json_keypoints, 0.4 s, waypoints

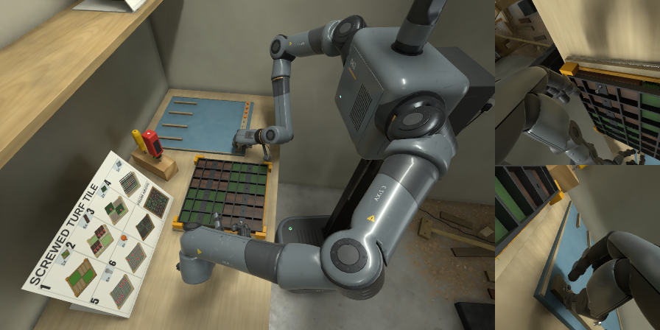R 444 -236 899, 19 -46 -87, 94 -16 30, 7, tips 17 30 123, 25 63 125, 6 44 74, -13 41 66. L 486 195 997, -3 -97 -24, 76 -18 63, 94, tips 17 8 123, 29 -101 125, 6 -103 125, -13 -40 67. Base. Camera 448 561 1726, -3 -63 -77, -100 5 0
{"right": {"points": [421.2, -180.9, 1003.3, 431.6, -233.9, 895.2, 457.2, -238.3, 903.3], "thumb": [16.8, 29.7, 123.3], "index": [24.9, 62.9, 124.9], "middle": [5.6, 43.9, 74.5], "ring": [-13.1, 40.5, 66.4]}, "left": {"points": [490.0, 311.7, 1025.1, 529.4, 185.2, 1032.2, 443.1, 205.3, 961.1], "thumb": [17.3, 8.2, 122.8], "index": [28.6, -101.4, 124.6], "middle": [5.6, -102.5, 124.6], "ring": [-13.1, -40.3, 66.8]}, "base": [0.0, 0.0, 0.000]}

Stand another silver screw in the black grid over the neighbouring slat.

{"right": {"points": [421.2, -181.1, 997.8, 431.6, -234.3, 889.8, 457.2, -238.7, 897.9], "thumb": [17.0, 29.8, 123.4], "index": [25.2, 63.0, 124.9], "middle": [5.6, 43.9, 74.6], "ring": [-13.2, 40.5, 66.5]}, "left": {"points": [490.1, 311.7, 1025.4, 529.7, 185.1, 1032.7, 443.1, 205.3, 961.4], "thumb": [17.2, 8.1, 122.8], "index": [28.5, -102.4, 124.8], "middle": [5.6, -103.0, 124.6], "ring": [-13.2, -40.5, 66.9]}}
